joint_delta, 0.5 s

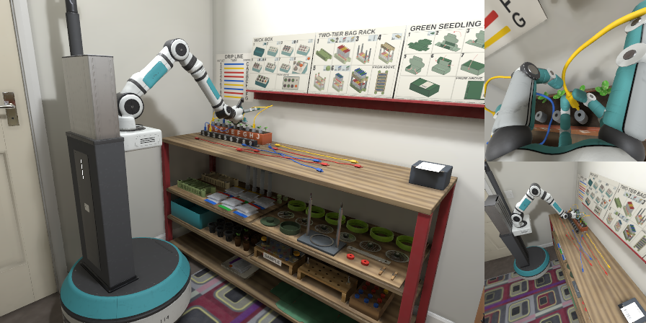R joints 9 39 105 148 46 10, 818 -10 926, 95 24 -21, -16 -22 -96, 23, tips 0 -19 133, 112 -37 129, 11 16 133, -11 16 133, -113 -36 129. Torso joints 563. Base. Camera -622 -1312 1173, 71 65 -27, 68 -74 2

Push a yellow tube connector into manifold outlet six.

R497510509513515484485t500501500i500500500m482495490r518498491l500500500 B500500500
